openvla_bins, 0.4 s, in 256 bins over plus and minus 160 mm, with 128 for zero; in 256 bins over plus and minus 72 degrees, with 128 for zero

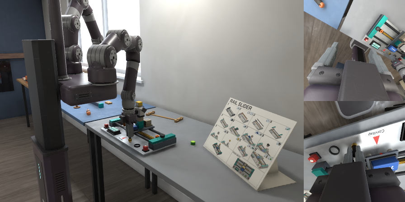R -123 186 1341, 1 97 25, -53 -20 83, 10. L -349 -183 1621, 1 97 25, 85 12 -52, 85. Base. Camera 567, -1 -97 -24

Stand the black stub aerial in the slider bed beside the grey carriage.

128 128 128 129 187 144 0 128 128 128 128 128 128 231 128 128 128
